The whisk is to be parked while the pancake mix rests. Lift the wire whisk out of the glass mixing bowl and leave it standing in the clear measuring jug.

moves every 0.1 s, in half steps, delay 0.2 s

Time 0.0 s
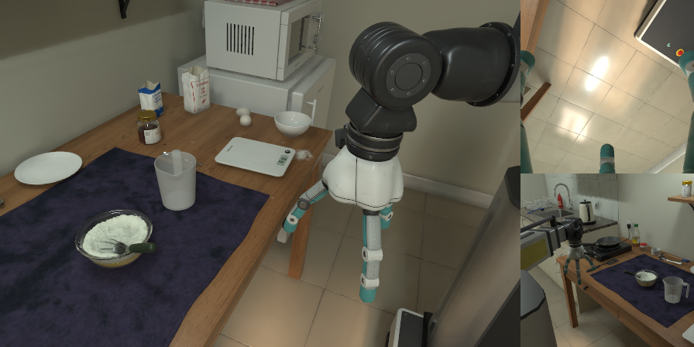C534 R534588346500600500592500460142t500418647i571541647m429541647e559527348

hold
R492500502502498504500t500504500i497498500m503498500
R482500505506496508500t500507500i494497500m506497500
R467498508509492513500t500510500i492495500m508495500
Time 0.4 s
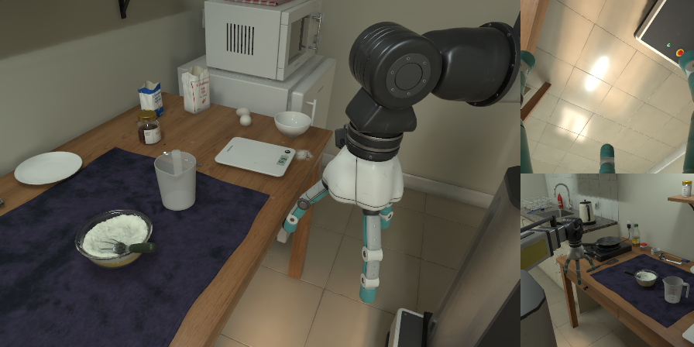C534 R534588346500600500592500460142t500418647i571541647m429541647e559527348

R455496512513490519500t500510500i491495500m509495500
R447492515515488523500t500509500i491495500m509495500
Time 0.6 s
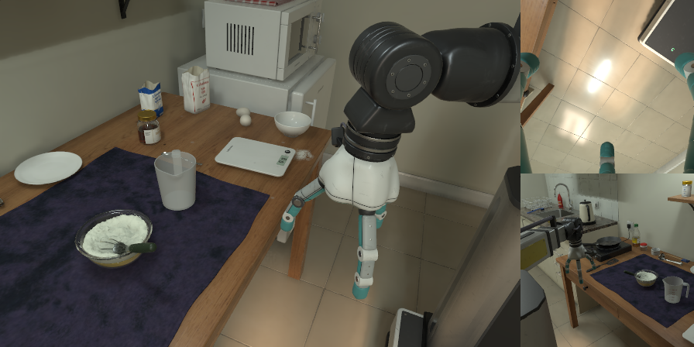C534 R531588347496600503592505462137t500424647i566538647m434538647e559527348

R443488517519486525500t500507500i491495500m509495500
R439484519521484525500t500505500i491495500m509495500
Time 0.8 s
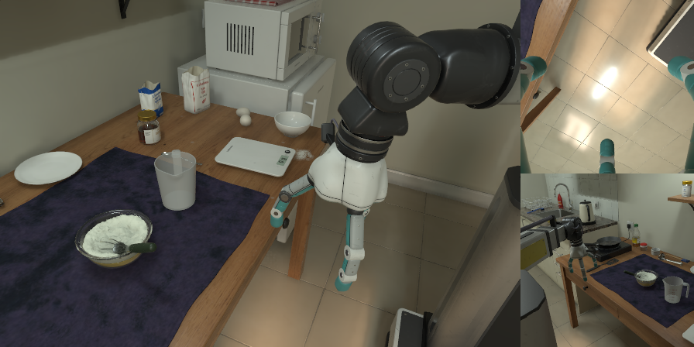C534 R525588348488599508593514466124t500430647i561535647m439535647e558527347

R437480519521484525500t500505500i491495500m509495500
R437476519523486525500t500506500i491495500m509495500
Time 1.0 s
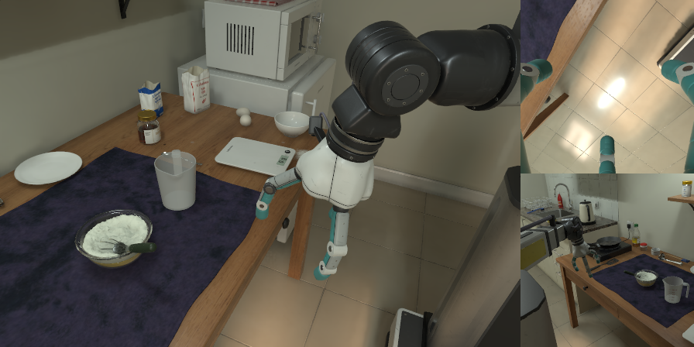C534 R519586350479597514593525473113t500435647i555532647m445532647e557527345

R439472517523486525500t500507500i491494500m509494500
R439470517523486523500t500508500i490494500m510494500
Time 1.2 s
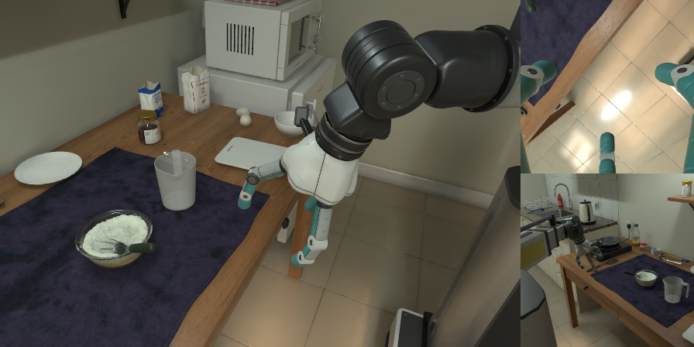C534 R511584353469593520592535481103t500438647i550529647m450529647e556527344

R437466519525488523500t500508500i490494500m510494500
R437462519525488523500t500508500i490495500m510495500
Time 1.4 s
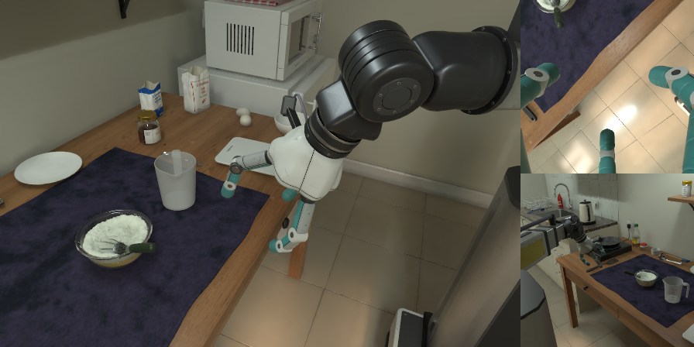C534 R504581355460588526589544489091t500442647i545526647m455526647e555527343

R437458519525488523500t500508500i496498500m504498500
R437454519527488524500t500508500i496498500m504498500
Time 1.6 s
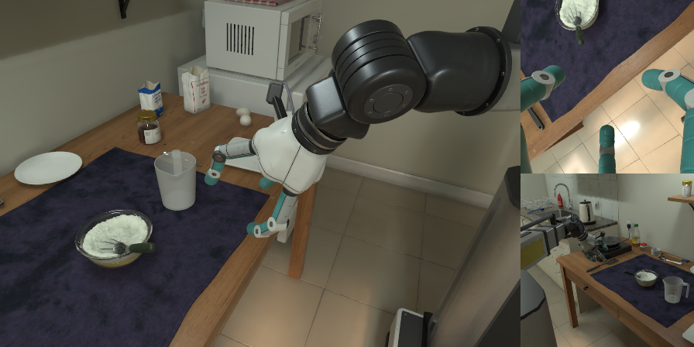C534 R497577357451581532585552498079t500447647i539522647m461522647e553527342

R437452519527488524500t500509500
R437450517527490522500t500505500
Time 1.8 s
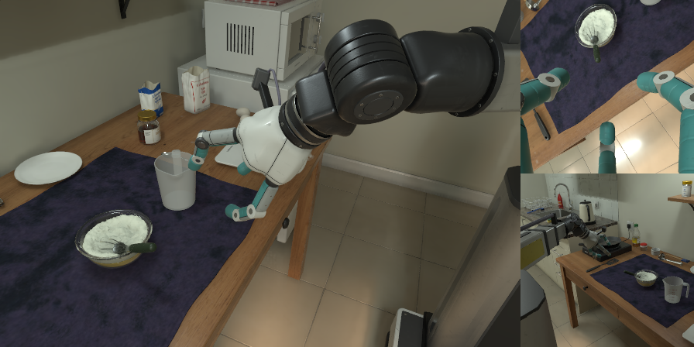C534 R490572360443574537581559507071t500452647i536521647m464521647e551527341

R437446519527492522500t500505500
R441448517525492519500t500504499i495497499m506497499
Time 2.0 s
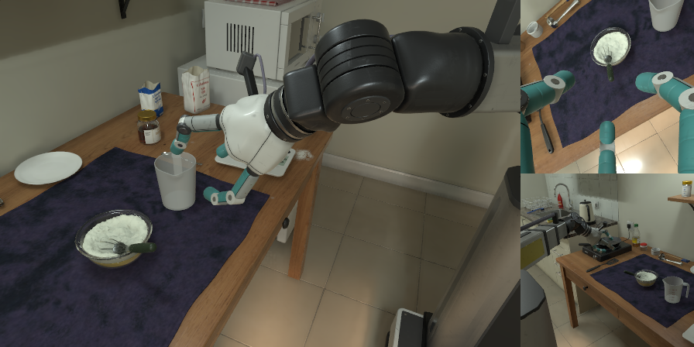C534 R483567362436565541575564516065t500457647i534520647m466520647e548527340

R451454515523494517500t500502500i500500499m500500499
R461462512519496513500t500501500
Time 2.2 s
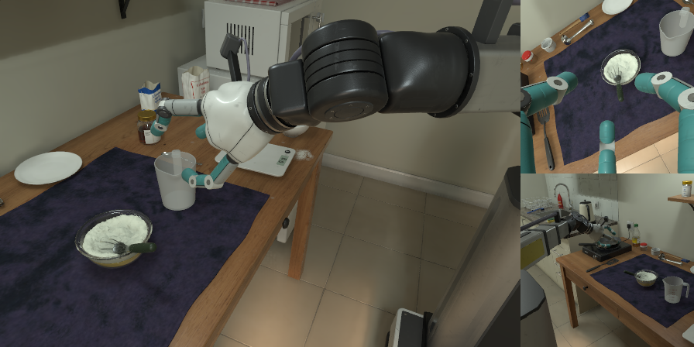C534 R476561364430555545570567525063t500459647i534520647m466520647e545527340

R471470508513496511500i502501500
R482480505508498506500
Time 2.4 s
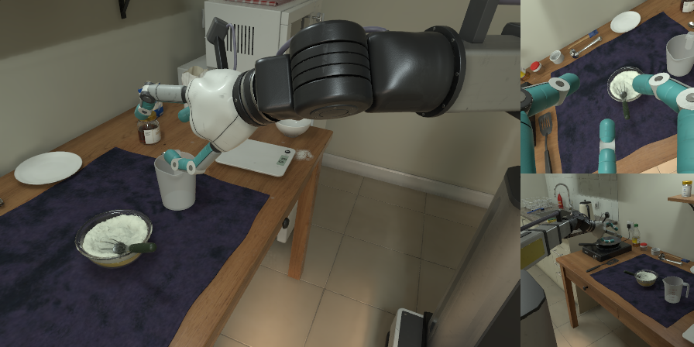C534 R471556365426548548565569532059t500461647i532519646m468519646e542527340

hold
hold
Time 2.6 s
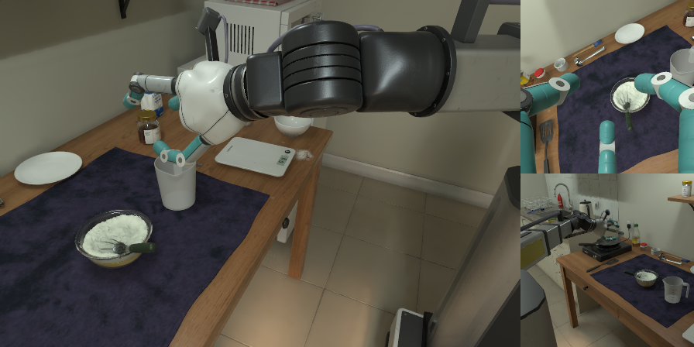C534 R468553366424543549562569536062t500461647i533519646m467520646e540527340

R502498500500500500500
hold
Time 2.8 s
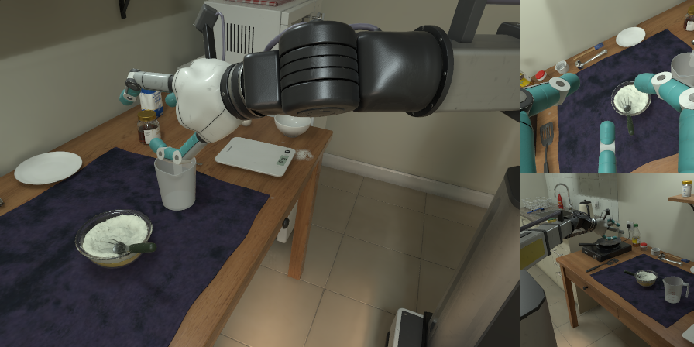C534 R467553366424542549562569536062t500461647i534520646m466520646e539527340

R500502500
R500510500e500510502
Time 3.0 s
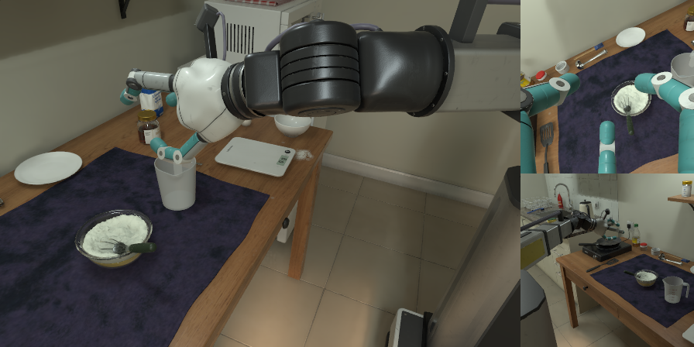C534 R468553366424542549562569537062t500461647i534520646m466520646e539527340

R500520502e500520502
R500530500e502530502
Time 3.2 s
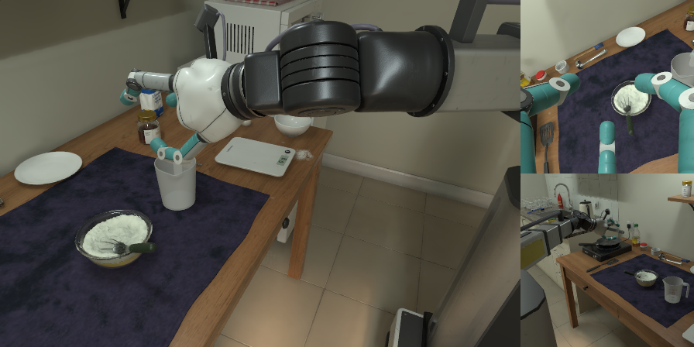C534 R467553366424542549562569536062t500461647i534520646m466520646e539527340

R500538500e500538500
R500546500e500542502
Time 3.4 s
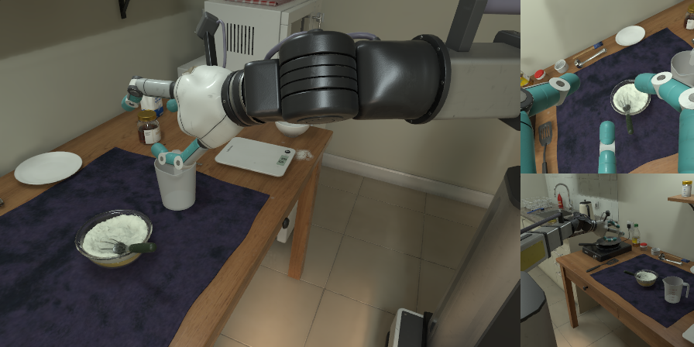C534 R467556366424542549562569536062t500461647i534520646m466520646e539529340

R500554500e498544502
R500554500e498544502
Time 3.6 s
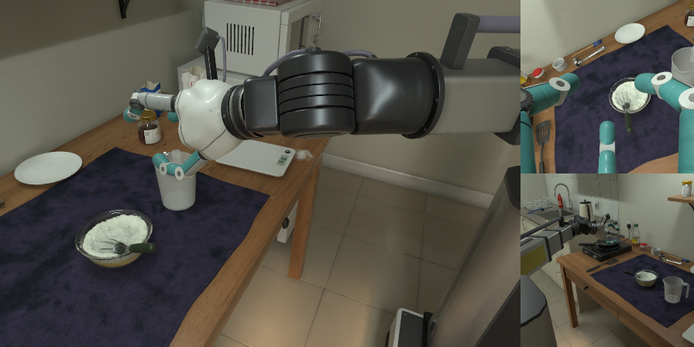C534 R467560366424542549562569536062t500461647i534520646m466520646e539533340

R500552500e500544502
R500552500e500544502
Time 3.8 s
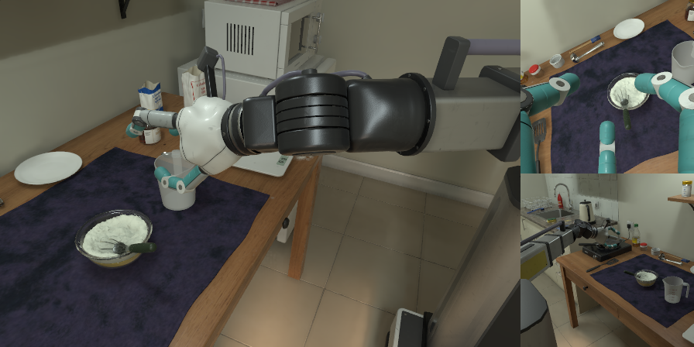C534 R467566366424543549563569536062t500461647i534520646m466520646e539538340

R500550500e500544502
R500548500e502544500
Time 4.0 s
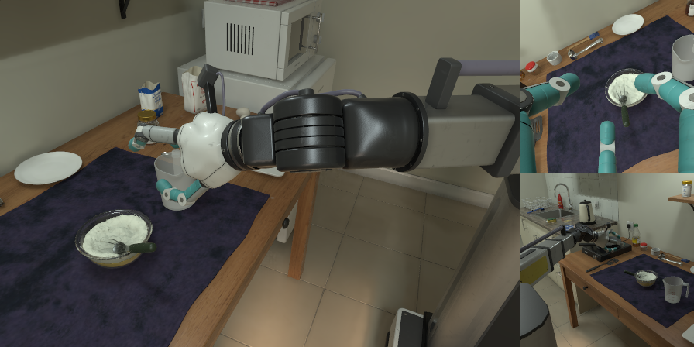C534 R467571366424544549563569536062t500461647i534520646m466520646e539543340

R500550500e500544502
R500550500e500544502
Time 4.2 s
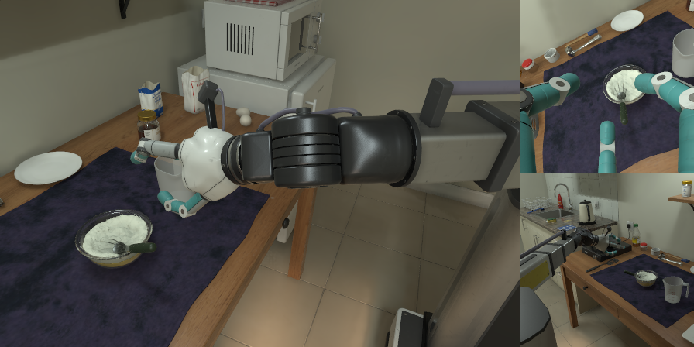C534 R467576366424544549563569536062t500461647i534520646m466520646e539548340

R500550500e500544500
R500550500e500544500
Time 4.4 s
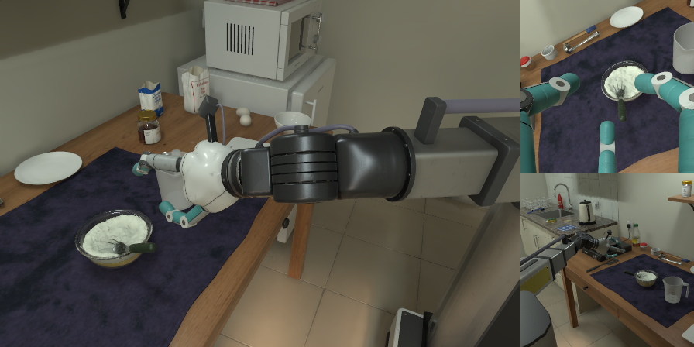C534 R467581366425544549563569536062t500461647i534520646m466520646e539553340

R500548500e502544500
R500548500e502544500
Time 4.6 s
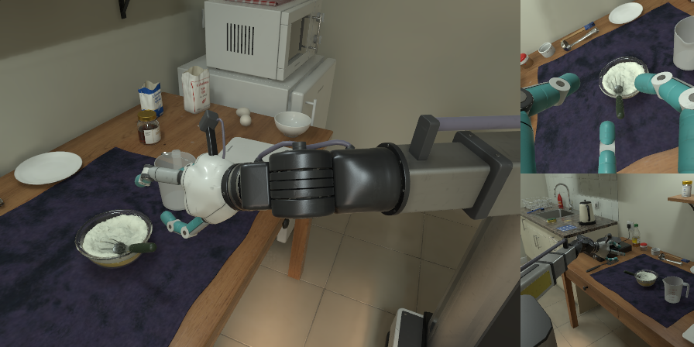C534 R467586367425544549563569536062t500461647i534520646m466520646e539558340

R500550498e502544500
R500550500e500544500
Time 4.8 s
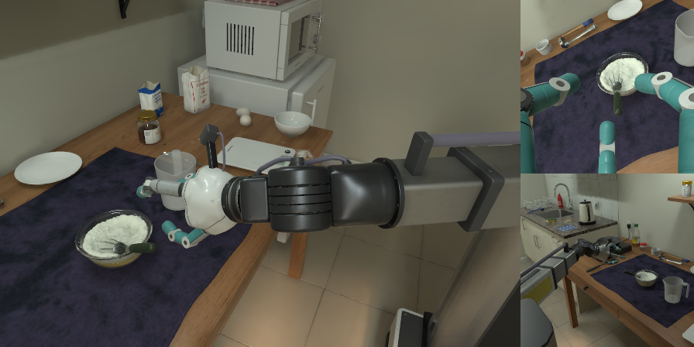C534 R467591367424544549563569536062t500461647i534520646m466520646e539563340

R500550500e502544502
R500548500e502544502
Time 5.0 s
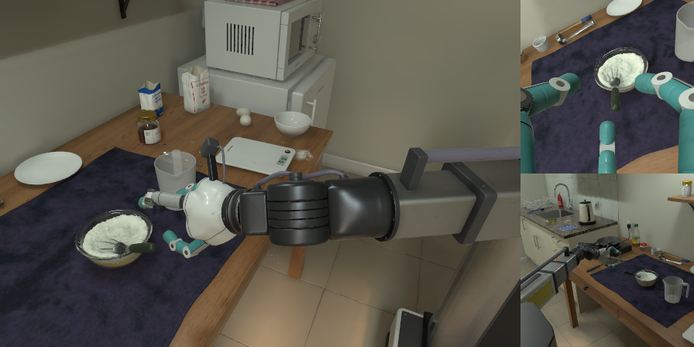C534 R467596366424544549563569536062t500461647i534520646m466520646e539568340

R500550500e502544500
R502548500e502544500
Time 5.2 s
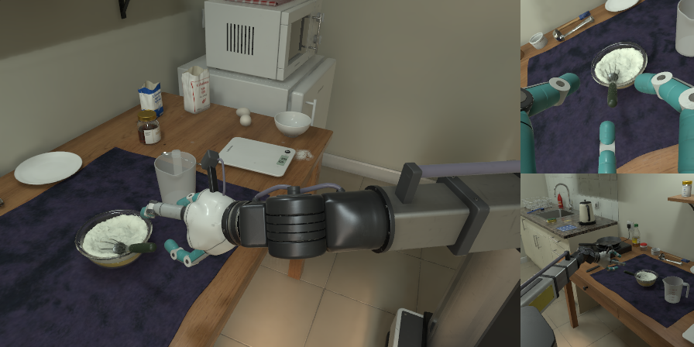C534 R467601366424544549563569536062t500461647i534520646m466520646e539573340

R502546500e502544500
R500540500e502544500
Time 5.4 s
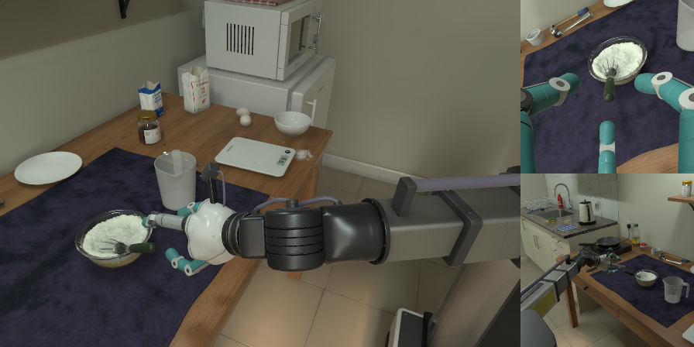C534 R467606366424544549563569536062t500461647i534520646m466520646e539578340

R498532500e502538500
R500520500e502524500
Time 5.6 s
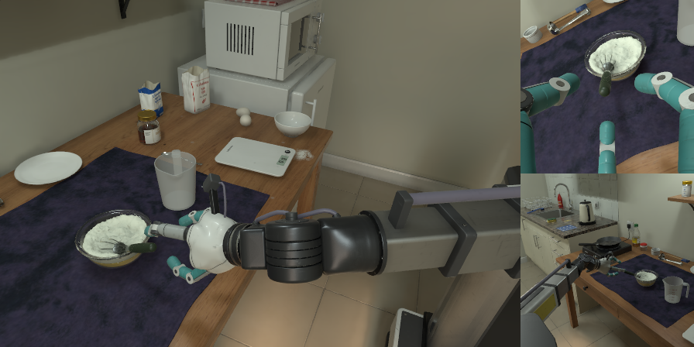C534 R468611366424543549563569536062t500461647i534520646m466520646e539583340

R500508500e502510500
hold
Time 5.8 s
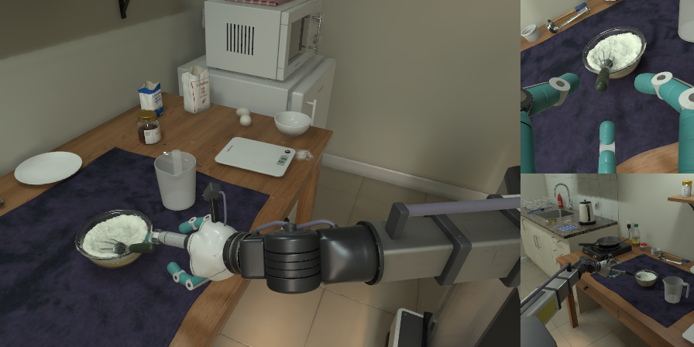C534 R467614366424542549562569537062t500461647i534520646m466520646e539587340

hold
R494504500t500501499
